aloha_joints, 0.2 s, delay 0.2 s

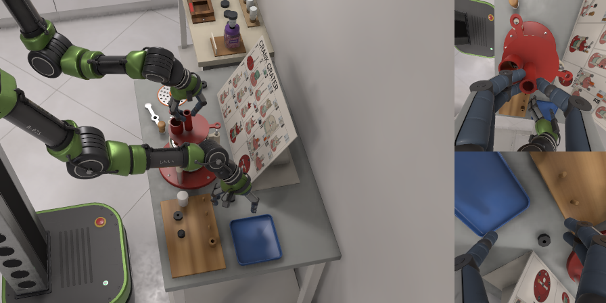R joints -4 20 54 -31 -43 -130, 626 -218 68, 0 0 -100, -88 48 0, 99, tips 0 -59 146, 12 57 147, -12 57 147. L joints -31 10 100 -23 -77 -145, 526 3 255, 0 0 -100, 100 9 0, 14, tips 0 15 144, 12 -15 146, -12 -16 146. Torso joints 800. Base. Camera 407 -1062 1570, 13 56 -82, 98 -20 2
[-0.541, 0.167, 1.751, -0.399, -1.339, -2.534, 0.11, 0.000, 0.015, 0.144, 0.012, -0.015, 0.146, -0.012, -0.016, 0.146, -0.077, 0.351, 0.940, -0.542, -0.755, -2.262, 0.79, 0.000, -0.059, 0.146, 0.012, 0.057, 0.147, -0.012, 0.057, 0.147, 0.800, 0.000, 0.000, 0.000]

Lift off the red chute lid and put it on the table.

[-0.526, 0.248, 1.923, -0.379, -1.572, -2.644, 0.00, 0.000, 0.004, 0.140, 0.012, -0.007, 0.143, -0.012, -0.007, 0.143, -0.077, 0.351, 0.941, -0.542, -0.755, -2.261, 0.53, 0.000, -0.041, 0.141, 0.012, 0.039, 0.141, -0.012, 0.040, 0.141, 0.800, 0.000, 0.000, 0.000]
